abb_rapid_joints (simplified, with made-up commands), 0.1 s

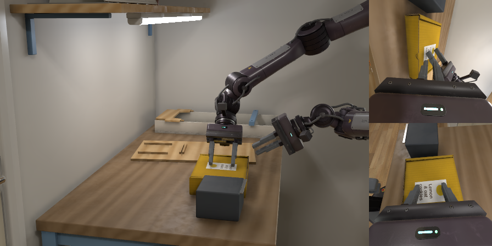R joints 66 5 -110 28 -31 45 -141, 607 11 69, -2 71 -71, 100 5 2, 56. L joints 14 13 -75 89 65 -43 -72, 500 7 115, 86 5 -50, 50 3 87, 12. Torso joints 906. Base. Camera 430 1343 509, 21 -95 -23, -98 -21 0
T_ROB_R: MoveAbsJ [66.4,5.1,-110.1,28.4,-31.0,44.5,-140.9], v10, fine, tool0;
T_ROB_R: g_MoveTo 56.4;
T_ROB_L: MoveAbsJ [14.3,12.7,-74.5,88.9,65.0,-43.1,-72.0], v10, fine, tool0;
T_ROB_L: g_MoveTo 12.3;
Set_torso [905.8];
Set_base [0.0,0.0,0.0];

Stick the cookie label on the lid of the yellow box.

T_ROB_R: MoveAbsJ [66.1,4.5,-110.5,27.4,-30.7,45.0,-140.8], v40, fine, tool0;
T_ROB_L: MoveAbsJ [14.4,12.7,-74.5,88.8,64.9,-43.1,-71.9], v10, fine, tool0;
